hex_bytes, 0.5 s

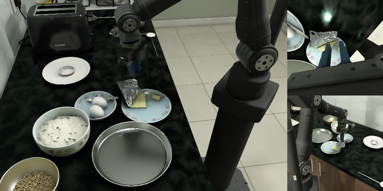R -24 598 819, 10 99 14, 56 -17 81, 23. Camera 714, 1 66 75, 100 -1 0

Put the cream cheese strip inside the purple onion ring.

4B680CA157A780D7BBCA4
